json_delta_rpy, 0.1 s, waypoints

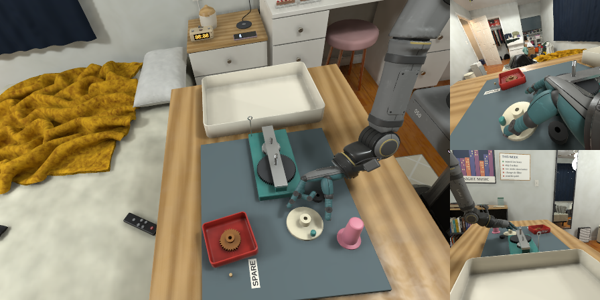R 536 188 57, 40 73 -56, 88 -48 0, 52, tips 13 -5 105, 13 82 106, 5 37 62. Base. Camera 669 484 634, 6 -66 -75, -99 7 -14

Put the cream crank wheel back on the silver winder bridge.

{"arm": {"position": {"x": 4.9, "y": 8.2, "z": -19.6}, "grip": 0.42, "thumb": {"thumb_x": 0.0, "thumb_y": 14.8, "thumb_z": 0.1}, "index": {"index_x": 0.0, "index_y": -11.1, "index_z": -0.6}, "middle": {"middle_x": 0.0, "middle_y": -0.3, "middle_z": -0.7}}, "base": {"forward": 0.1, "left": 0.2, "turn_left": 0.0}}
